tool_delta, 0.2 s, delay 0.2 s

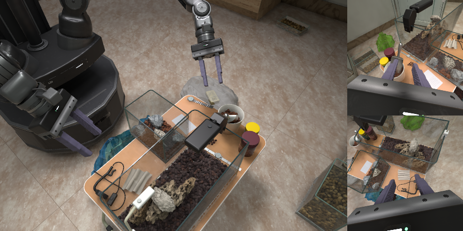R -230 533 352, 48 87 -8, -17 0 -99, 57. L 128 608 655, 14 58 -80, -94 32 7, 42. Camera 1079, -2 77 63, 100 2 0

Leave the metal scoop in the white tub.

done
